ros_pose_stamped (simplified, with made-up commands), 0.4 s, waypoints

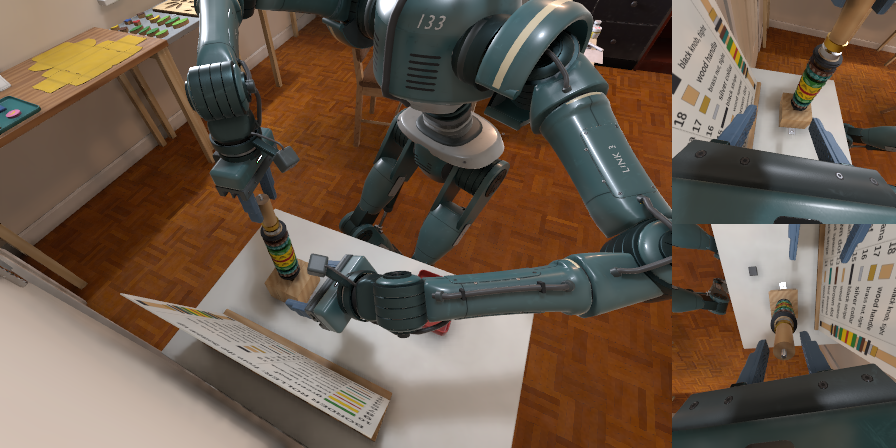R 490 59 318, 0 0 -100, 81 59 0, 44. L 497 189 221, 27 -75 -61, -94 -34 0, 74. Base. Camera 580 454 728, -31 -53 -79, -80 59 -8
right_pose: {position: {x: 0.4897, y: 0.0591, z: 0.3175}, orientation: {x: 0.455, y: 0.890, z: -0.001, w: 0.002}}
right_gripper: {position: 0.0441}
left_pose: {position: {x: 0.4975, y: 0.1889, z: 0.2208}, orientation: {x: 0.733, y: -0.516, z: 0.364, w: 0.253}}
left_gripper: {position: 0.0742}
base: {forward: 0.0000, left: 0.0000, turn_left: 0.000}

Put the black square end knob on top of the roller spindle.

right_pose: {position: {x: 0.4804, y: 0.0662, z: 0.3722}, orientation: {x: 0.404, y: 0.915, z: -0.006, w: 0.005}}
left_pose: {position: {x: 0.4975, y: 0.1888, z: 0.2207}, orientation: {x: 0.733, y: -0.516, z: 0.364, w: 0.253}}
base: {forward: -0.0001, left: -0.0001, turn_left: 0.000}
